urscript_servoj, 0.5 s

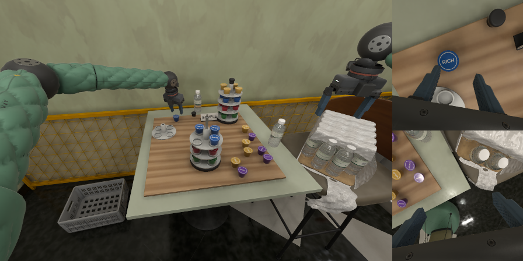R joints 101 68 -83 114 -80 104 -133, 670 -399 301, 0 0 -100, 0 -100 0, 110. L joints 102 37 -114 80 98 -64 23, 969 246 96, 21 -7 -98, -30 -95 0, 54. Torso joints 542. Base. Camera 150 10 566, 80 11 -59, 14 -99 0
servoj([1.7596, 1.1812, -1.4484, 1.9824, -1.3890, 1.8086, -2.3145]) # right
rq_move(0) # right
servoj([1.7816, 0.6450, -1.9838, 1.3901, 1.7019, -1.1119, 0.4073]) # left
rq_move(129) # left
set_torso([0.542])
set_base([0.000, 0.000, 0.0000])

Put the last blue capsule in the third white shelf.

servoj([1.7602, 1.1821, -1.4480, 1.9833, -1.3881, 1.8091, -2.3144]) # right
servoj([1.7475, 0.6366, -1.9755, 1.3244, 1.7100, -1.0751, 0.3024]) # left
set_base([0.000, 0.000, 0.0001])
